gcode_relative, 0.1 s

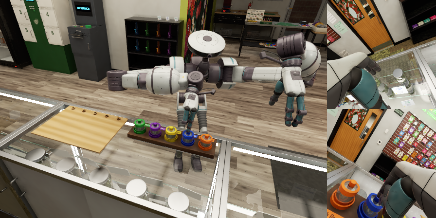R 738 -167 108, 41 -15 -90, 85 -30 44, 0, tips 29 54 100, 25 64 155, 8 55 93. L 828 173 266, 0 0 -100, -100 0 0, 119, tips 21 14 152, 30 -130 154, 6 -130 154. Base. Camera 1462 -301 678, -84 2 -54, 1 100 2

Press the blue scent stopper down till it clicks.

T1 G91 G1 X-0.1 Y0.1 Z6.4
